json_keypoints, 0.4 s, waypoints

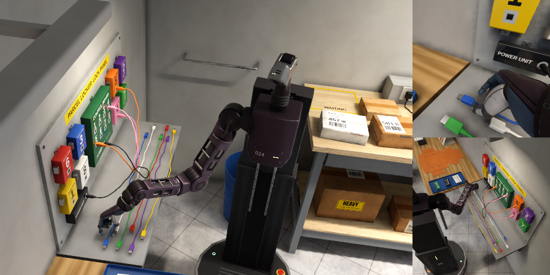R 472 -511 883, 50 10 -86, 19 -98 0, 12, tips 13 22 104, 13 57 105, 5 36 63, -9 34 55, -18 33 50. Base. Camera 1429 54 2152, -79 -18 -59, -28 96 8
{"arm": {"points": [412.5, -523.0, 986.1, 469.3, -495.6, 882.7, 475.6, -527.3, 882.8], "thumb": [12.8, 21.5, 104.0], "index": [13.0, 56.7, 105.2], "middle": [4.8, 36.1, 62.7], "ring": [-8.7, 33.6, 55.3], "little": [-18.2, 32.9, 49.8]}, "base": [0.0, 0.0, 0.000]}

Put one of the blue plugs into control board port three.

{"arm": {"points": [425.7, -521.0, 965.0, 482.7, -493.6, 861.8, 488.8, -525.3, 861.8], "thumb": [12.3, 21.4, 104.5], "index": [12.3, 57.2, 105.2], "middle": [4.7, 36.2, 62.9], "ring": [-8.7, 33.6, 55.4], "little": [-17.6, 33.2, 49.5]}}
